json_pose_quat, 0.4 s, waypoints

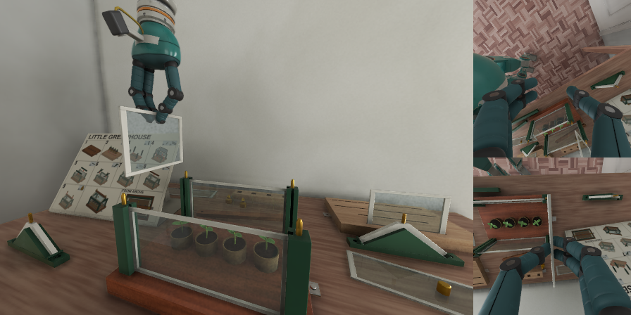R 541 -9 287, 5 6 -100, 62 78 8, 0, tips 0 -8 144, 12 6 146, -12 6 146. L 315 255 312, 0 0 -100, 97 26 0, 45, tips 0 32 146, 12 -31 147, -12 -31 147. Base. Head -22 8. Camera 194 -34 248, 92 -37 -14, -37 -93 0
{"right": {"position": [0.541, -0.009, 0.287], "rotation": [0.014, 0.331, 0.943, 0.037], "gripper": 0.000, "thumb": [0.000, -0.008, 0.144], "index": [0.012, 0.006, 0.146], "middle": [-0.012, 0.006, 0.146]}, "left": {"position": [0.315, 0.255, 0.312], "rotation": [0.003, -0.610, -0.792, 0.000], "gripper": 0.045, "thumb": [0.000, 0.032, 0.146], "index": [0.012, -0.031, 0.147], "middle": [-0.012, -0.031, 0.147]}, "base": [0.000, 0.000, 0.000], "head": [-0.382, 0.140]}

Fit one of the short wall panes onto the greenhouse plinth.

{"right": {"position": [0.535, -0.006, 0.253], "rotation": [0.045, 0.325, 0.944, 0.016], "thumb": [0.000, 0.020, 0.126], "index": [0.012, -0.016, 0.134], "middle": [-0.012, -0.017, 0.133]}}
